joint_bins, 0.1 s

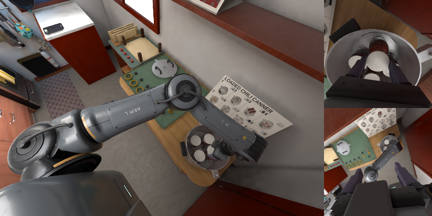R joints 153 2 -137 52 74 111 -53, 450 -13 747, 16 11 -98, -31 -94 -15, 94. L joints 94 -13 -116 70 -66 13 -84, 459 -109 137, 0 0 -100, -98 -19 0, 64. Torso joints 767. Base. Head 47 63. Camera 203 46 790, 31 33 -89, 73 -68 0

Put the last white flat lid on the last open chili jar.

128 128 128 128 128 128 128 255 127 124 127 123 129 130 125 147 128 128 128 128 128 128
